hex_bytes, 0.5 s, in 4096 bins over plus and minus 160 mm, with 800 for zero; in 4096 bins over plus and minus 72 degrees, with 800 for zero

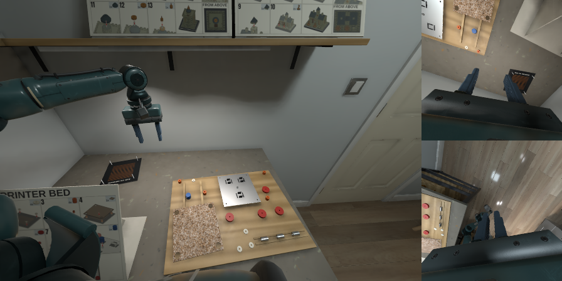R 526 310 -2, 1 100 0, 65 -1 -76, 12. L -223 295 431, 0 100 -1, -97 -1 -23, 56. Base. Camera 594, 0 58 82, 100 0 0

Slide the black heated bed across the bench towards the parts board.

800800800800800800E477798FF9188008008007E57FD7FA800
